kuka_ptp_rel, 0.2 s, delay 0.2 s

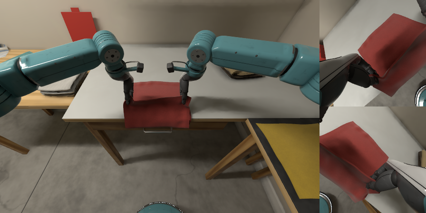R joints 101 27 -93 90 79 -82 65, 529 -100 907, -42 0 -91, 91 0 -42, 0, tips 17 41 125, 22 52 126, 6 50 126. L joints 93 31 -82 92 73 -89 61, 529 126 907, -42 0 -91, -91 0 42, 0, tips 13 -38 125, 22 -48 125, 3 -48 126. Torso joints 244. Base. Head 0 50. Camera 171 0 1293, 64 0 -77, 0 -100 0

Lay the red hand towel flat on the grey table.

R: PTP_REL {A1 -1.17, A2 -0.73, A3 0.03, A4 -2.64, A5 0.05, A6 1.01, A7 -1.78}
R: GRIP(0.5)
L: PTP_REL {A1 -0.79, A2 -0.95, A3 -0.28, A4 -2.48, A5 -0.51, A6 1.01, A7 -1.41}
